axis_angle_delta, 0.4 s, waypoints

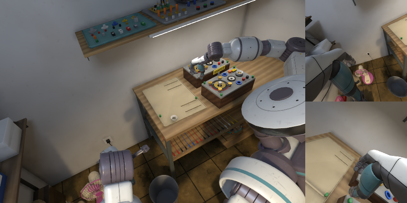R 723 -350 177, 1 0 -100, 98 -20 1, 57, tips 21 19 153, 33 96 155, 9 96 154. L 513 456 293, 0 0 -100, -100 0 0, 119, tips 21 14 152, 30 -130 154, 6 -130 154. Base. Camera 130 503 944, 59 -42 -69, -69 -71 -16

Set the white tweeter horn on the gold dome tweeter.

right position: -1.4 12.7 -2.3; rotation: 0.01 0.00 1.00 26.0; gripper: 5.7; thumb: 0.0 0.0 0.0; index: 0.0 0.0 0.0; middle: 0.0 0.0 0.0
left position: 0.0 0.0 0.0
base: 0.0 0.0 0.0
